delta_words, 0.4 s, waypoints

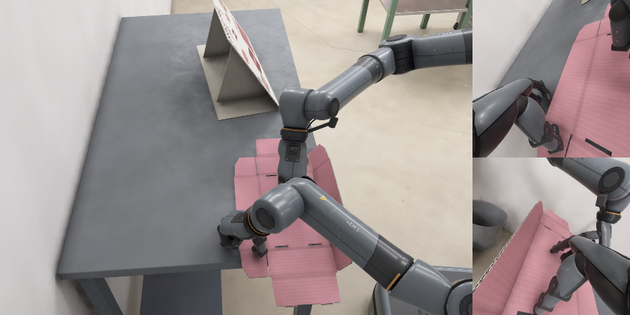R 120 831 671, -1 100 -1, -17 -1 -98, 70, tips 14 -12 122, 29 104 124, 6 44 73, -13 40 66. L -9 843 527, 6 99 -11, 82 -11 -57, 29, tips 17 -15 108, 27 -77 108, 6 -44 75, -13 -40 67. Base. Camera 845, -2 72 69, 100 3 0

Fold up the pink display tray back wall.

R down 14 away 2 tipright 1 close 15t503503501i500497501m500500499r500500499 L right 6 up 12 ccw 1 tipright 1 open 1t500500500i500499501m500500500r500500500 B500500500
